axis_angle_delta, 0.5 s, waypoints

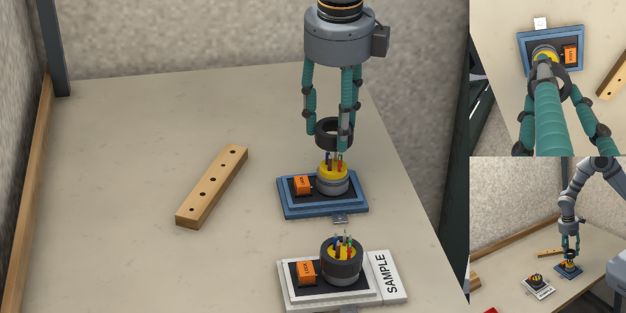R 437 95 990, 0 -1 -100, 81 59 -1, 57. Camera 674 1090 1677, -6 -81 -59, -99 11 -4

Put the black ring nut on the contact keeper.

position: 0.0 0.4 -0.8; rotation: 0.02 -0.01 1.00 13.2; gripper: 4.8
